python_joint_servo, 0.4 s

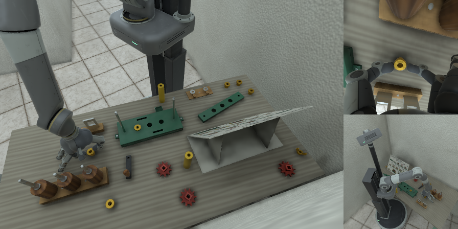R joints -10 60 7 101 -24 24 45, 560 144 28, -1 0 -100, 94 -35 -1, 30, tips 0 -28 158, 30 124 157, 0 26 160, -30 123 158. Torso joints 876. Base. Camera 540 627 781, -42 -38 -83, -67 74 0
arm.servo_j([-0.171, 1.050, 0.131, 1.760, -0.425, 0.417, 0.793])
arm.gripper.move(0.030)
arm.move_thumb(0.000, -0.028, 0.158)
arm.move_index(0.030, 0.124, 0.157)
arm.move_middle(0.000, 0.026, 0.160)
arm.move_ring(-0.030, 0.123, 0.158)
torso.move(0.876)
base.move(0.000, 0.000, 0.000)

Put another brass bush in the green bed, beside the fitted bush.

arm.servo_j([-0.171, 1.052, 0.129, 1.761, -0.425, 0.411, 0.794])
arm.gripper.move(0.011)
arm.move_thumb(0.000, -0.024, 0.156)
arm.move_index(0.030, 0.121, 0.160)
arm.move_middle(0.000, 0.017, 0.158)
arm.move_ring(-0.030, 0.122, 0.160)
